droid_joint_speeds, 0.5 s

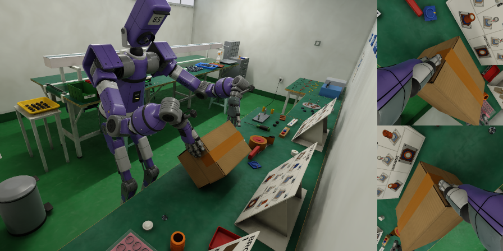R joints 65 16 -13 83 64 -102 116, 570 -62 1081, 4 98 -21, 17 -21 -96, 30, tips 55 104 74, 27 144 97, 4 154 101, -18 145 97. L joints 68 32 -21 79 80 -96 111, 569 137 1081, 4 -98 -20, -17 -21 96, 29, tips 55 -104 74, 27 -142 98, 5 -154 102, -18 -145 97. Torso joints 486. Base. Camera 1003 -732 1522, -54 70 -46, 77 64 8

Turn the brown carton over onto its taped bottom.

[0.20, 0.01, -0.17, -0.41, 0.14, 0.03, -0.01, 0.72, 0.000, 0.000, 0.000, 0.000, 0.000, 0.000, -0.001, -0.002, 0.003, 0.000, 0.000, 0.000, 0.19, -0.11, -0.09, -0.42, 0.00, -0.13, -0.04, 0.73, 0.000, 0.000, 0.000, -0.002, -0.005, -0.003, 0.000, 0.000, 0.000, 0.000, 0.000, 0.000, 0.001, 0.000, 0.000, 0.000]
